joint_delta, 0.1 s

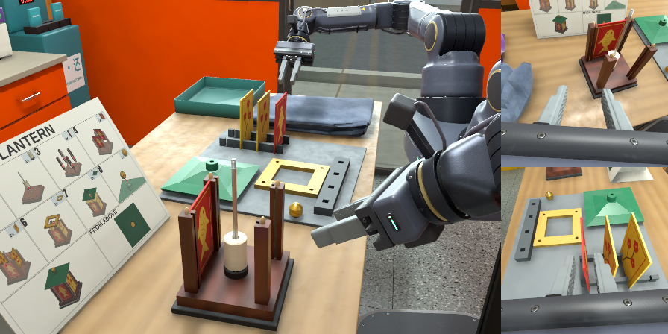R joints 84 71 85 89 144 -71 -81, 456 -337 193, 22 79 -57, 96 -27 0, 24. L joints 100 83 122 89 113 -81 -45, 411 521 270, 66 -43 -62, -54 -84 0, 44. Torso joints 590. Base. Camera 480 995 582, 5 -89 -45, -100 -6 -1

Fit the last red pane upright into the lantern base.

R498501498505498507504500 B500500500
